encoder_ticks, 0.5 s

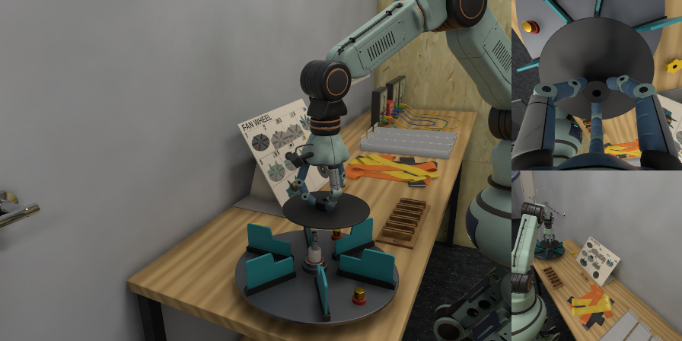R joints -46 31 80 -7 63 104, 390 403 171, 0 -1 -100, 57 -82 1, 34, tips 0 -24 146, 21 12 146, -23 13 146. Torso joints 272. Base. Camera 216 1181 529, 37 -87 -34, -93 -37 -6
1524,2401,2960,1970,2770,3229,34,0,-24,146,21,12,146,-23,13,146,272,0,0,2048

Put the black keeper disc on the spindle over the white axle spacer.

1495,2493,2836,1971,2799,3254,20,0,-1,134,-10,-5,126,7,-4,127,272,0,0,2048
